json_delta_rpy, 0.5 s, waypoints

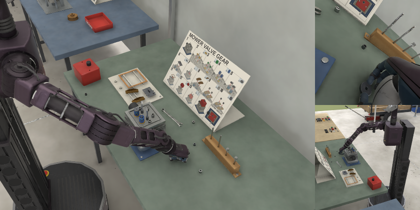R 590 -289 -2, 0 -1 -100, 100 0 0, 9, tips 15 23 90, 15 53 91, 5 37 59, -8 34 53, -18 33 48. Base. Camera 289 -1008 1080, 19 69 -70, 96 -26 1

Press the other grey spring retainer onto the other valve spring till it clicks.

{"arm": {"position": {"x": 0.3, "y": 0.0, "z": 19.9}, "grip": 0.00, "thumb": {"thumb_x": 0.5, "thumb_y": 4.7, "thumb_z": -1.2}, "index": {"index_x": 0.7, "index_y": -5.0, "index_z": -2.0}, "middle": {"middle_x": 0.0, "middle_y": 0.0, "middle_z": -4.0}, "ring": {"ring_x": 0.1, "ring_y": -0.1, "ring_z": -3.7}, "little": {"little_x": -0.3, "little_y": 1.1, "little_z": -3.6}}}
